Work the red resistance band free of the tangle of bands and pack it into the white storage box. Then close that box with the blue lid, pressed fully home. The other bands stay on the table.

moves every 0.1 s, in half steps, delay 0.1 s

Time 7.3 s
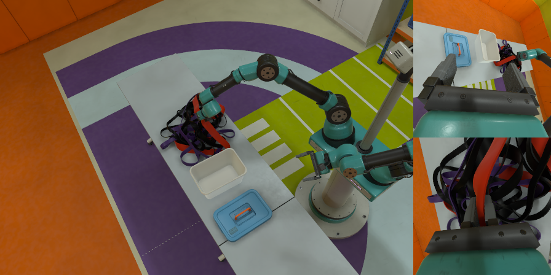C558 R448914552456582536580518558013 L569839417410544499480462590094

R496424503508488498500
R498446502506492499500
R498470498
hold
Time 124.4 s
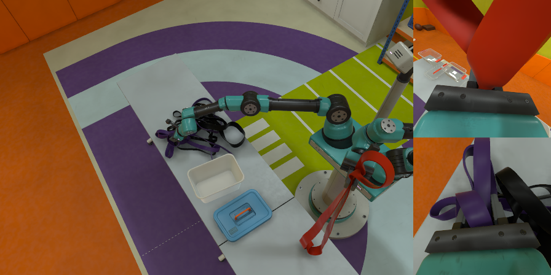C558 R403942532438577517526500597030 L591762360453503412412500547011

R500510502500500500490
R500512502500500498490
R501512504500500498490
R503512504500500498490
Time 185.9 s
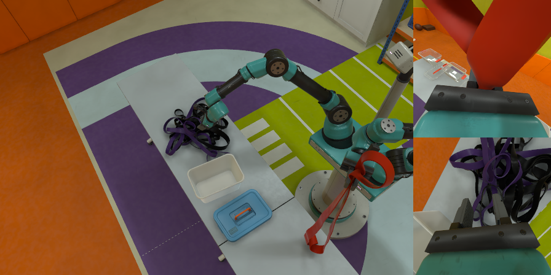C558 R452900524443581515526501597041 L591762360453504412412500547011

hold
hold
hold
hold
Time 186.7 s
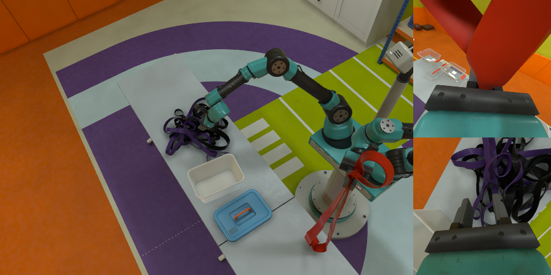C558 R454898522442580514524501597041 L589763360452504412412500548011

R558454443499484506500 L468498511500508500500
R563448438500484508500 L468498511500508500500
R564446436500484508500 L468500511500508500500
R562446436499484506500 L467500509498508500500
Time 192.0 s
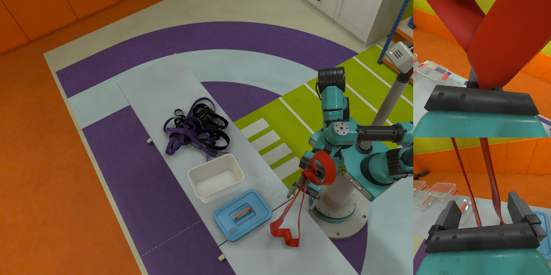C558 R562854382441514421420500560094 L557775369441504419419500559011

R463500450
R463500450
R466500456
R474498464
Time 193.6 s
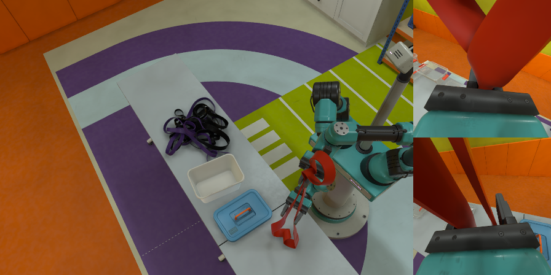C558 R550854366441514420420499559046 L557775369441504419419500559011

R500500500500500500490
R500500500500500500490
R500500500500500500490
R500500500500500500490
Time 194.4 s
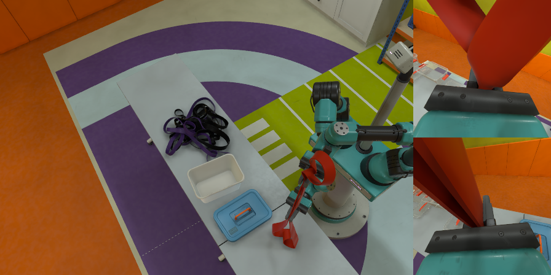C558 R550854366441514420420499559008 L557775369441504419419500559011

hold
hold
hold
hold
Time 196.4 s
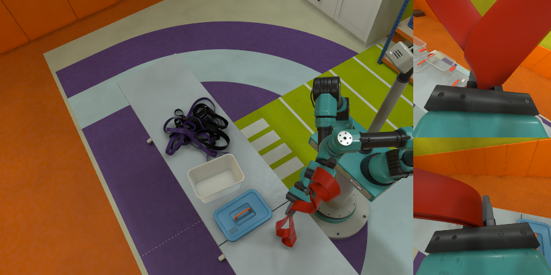C558 R549849370440514421420500560007 L564784360451517414413498549011

R500474520500502500500 L542566444526476486500
R500476520500502500500 L537568451526476486500
R498476519500504500500 L528566466528482488500
R498476519 L521562475530488488500
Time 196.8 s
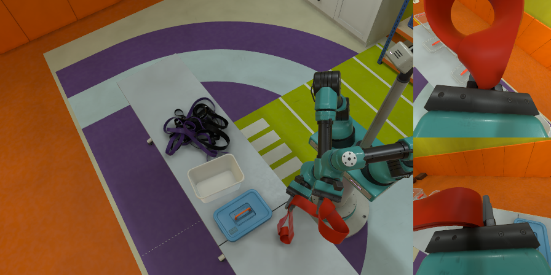C558 R549844374439514422421500562007 L573798347470538413405499532011

R498474521500504500500 L515562483532494489500
R498476521 L512564487534498489500
R500476520 L509564494534500489500
R500476520500504498500 L504566499535500491500
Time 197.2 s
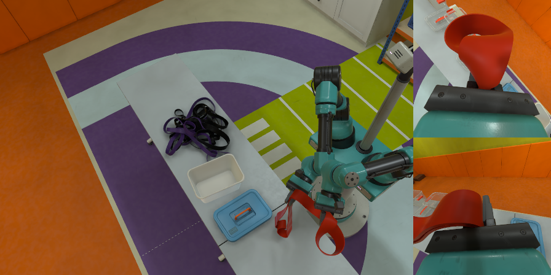C558 R549838379437514423423499563007 L577812343478560423404500527011

R500476518 L502566502537500490500
R498476519 L503566504536500488500
R498476519500504500500 L501568504534500489500
R498474521 L501568504535500491500
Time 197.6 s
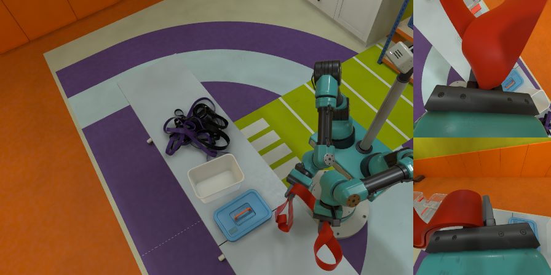C558 R549833383436514424423500564007 L578827343483580442404500528011

R500476520500504500500 L501566504535498491500
R498476521 L501568506534500489500
R498476519500504500500 L501566504534500489500
R498476519 L501560504532498489500
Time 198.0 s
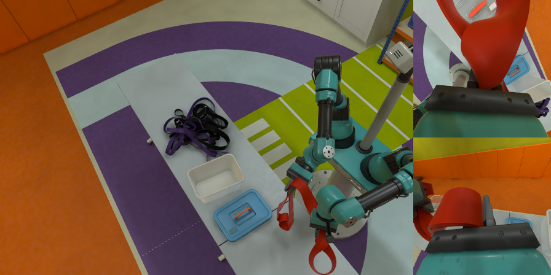C558 R549828388435514426425500566007 L578842344490593466404500528011

R500476520 L500550502523498491500
R500474520498504498500 L502534502511500492500
R500476520 L502518500505500495500
R498476519 L502510498502500498540
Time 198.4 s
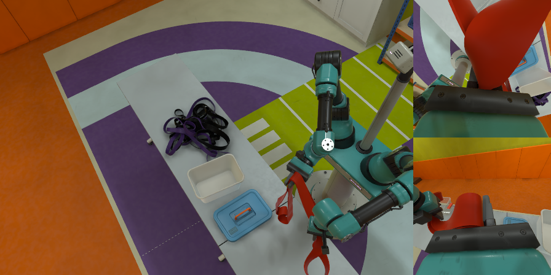C558 R549823392433514427426500568007 L578853345497599483404501527011

R499482515500502500500 L502504498498500498540
L501506496496500499540
L501504496496500499540
L502500498498500498533
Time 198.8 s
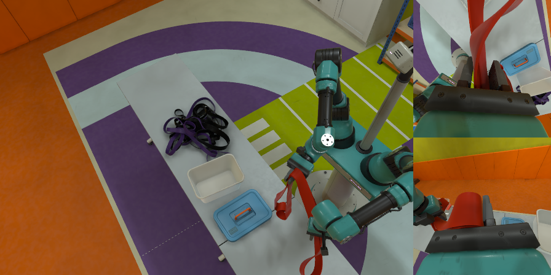C558 R549820394432514428427499569007 L578854345497599485404502527036

L500498500498500500500
hold
hold
hold
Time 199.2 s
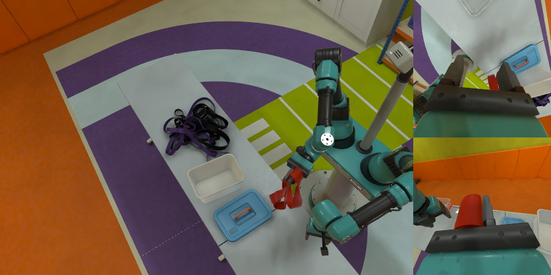C558 R549820394432514428427499568007 L578854345497599484404502527069

hold
hold
hold
L500496500
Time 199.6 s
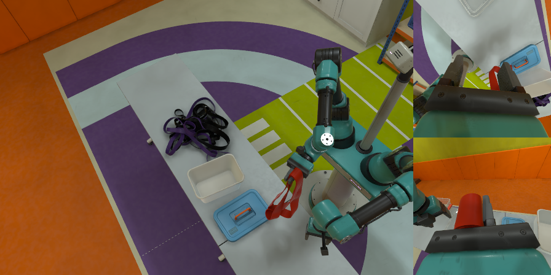C558 R549820394432514428427500568007 L578854345498599483404502527069

R500500500 L504484497
L507468493
L510450490498500498500
L512440489
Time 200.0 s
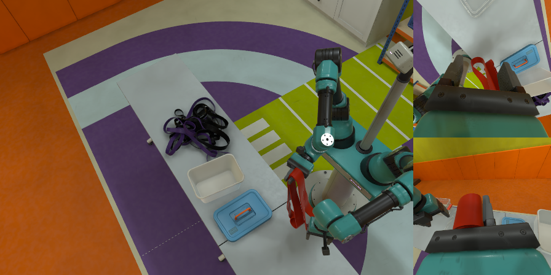C558 R549820394432514428427500568007 L579851344497599483404502527069

L514434487
L513436485
L510448490
L507464493500500498500
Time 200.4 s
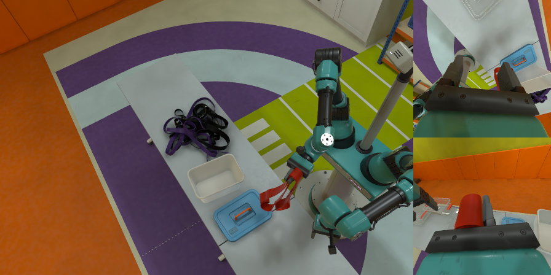C558 R549820394432514428427499568007 L582837342498598483404503527069

L504482497
hold
L502500500
hold
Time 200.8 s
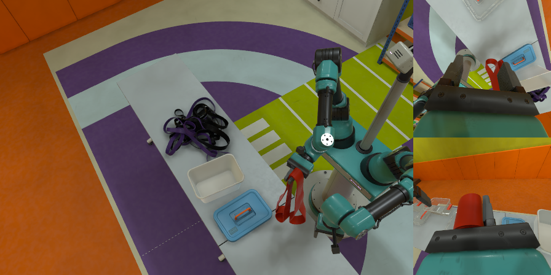C558 R549820394432514428427500568007 L583832341499598482404504527069

L500500500
hold
hold
hold
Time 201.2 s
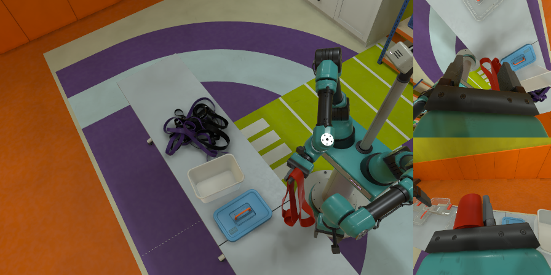C558 R549820394432514428427500568007 L583832341499598482404504527069

hold
hold
hold
hold
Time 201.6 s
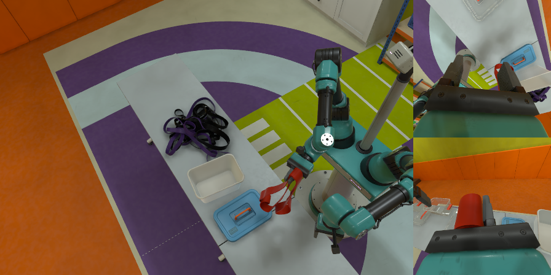C558 R548820394432514428427500568007 L583832341499598482404504527069

hold
hold
hold
hold
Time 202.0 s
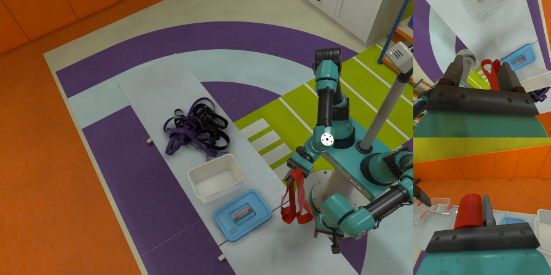C558 R549820394432514428427500568007 L583832341499598482404504527069

hold
hold
hold
hold
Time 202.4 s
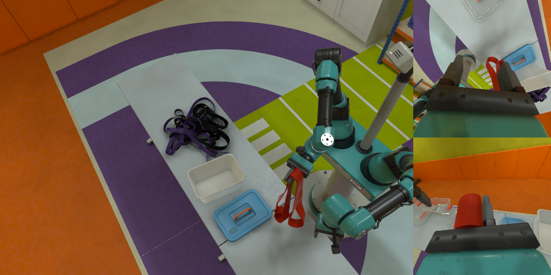C558 R549820394432514428427500568007 L583832341499598482404504527069

hold
hold
hold
hold
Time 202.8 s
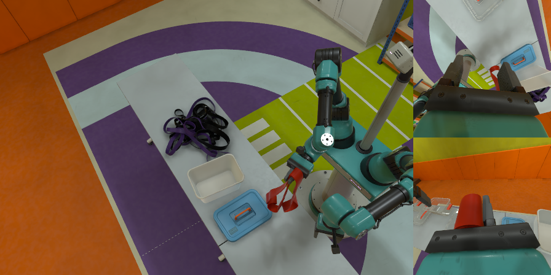C558 R549820394432514428427499568007 L583832341499598482404504527069

hold
hold
hold
hold
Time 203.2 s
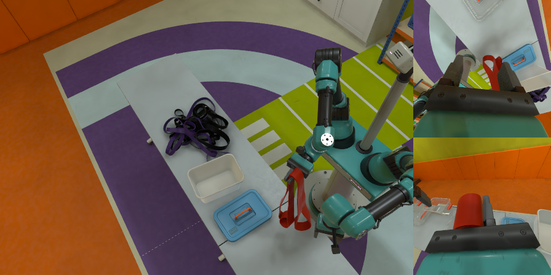C558 R549820394432514428427500568007 L583832341499598482404504527069

hold
hold
hold
hold
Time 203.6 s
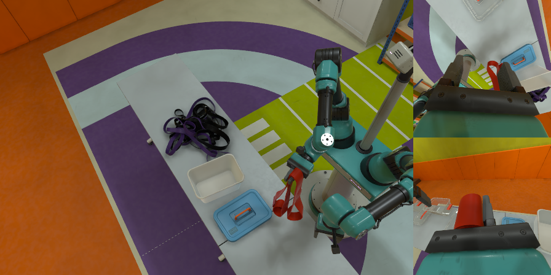C558 R549820394432514428427500568007 L583832341499598482404504527069

hold
hold
hold
hold
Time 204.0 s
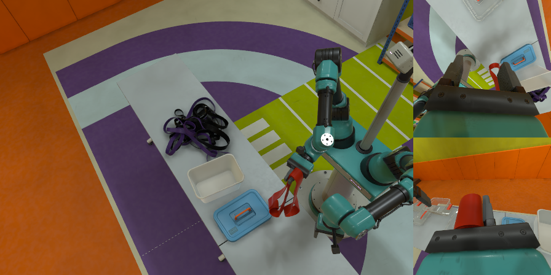C558 R549820394432514428427500568007 L583832341499598482404504527069

hold
hold
hold
hold
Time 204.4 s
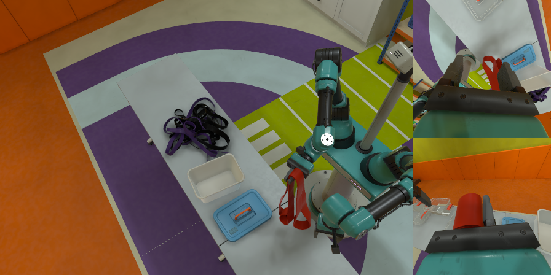C558 R549820394432514428427500568007 L583832341499598482404504527069

hold
hold
hold
hold
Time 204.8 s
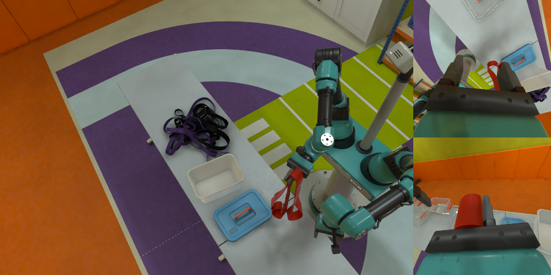C558 R549820394432514428427500568007 L583832341499598482404504527069

hold
hold
hold
hold
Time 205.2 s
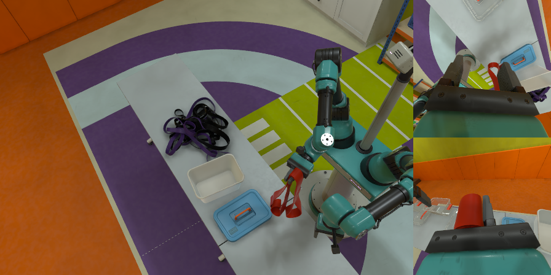C558 R549820394432514428427499568007 L583832341499598482404504527069

R491492506500504498500
R482486512500508498500
R473480520500514500500
R468476523500518500500
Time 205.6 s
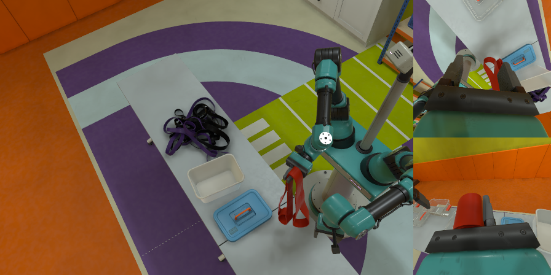C558 R547819395430514430429500570007 L583832341499598482404504527069

R464474524500518498500
R462474524500518498500
R456472532500518498500
R447468538502518498500
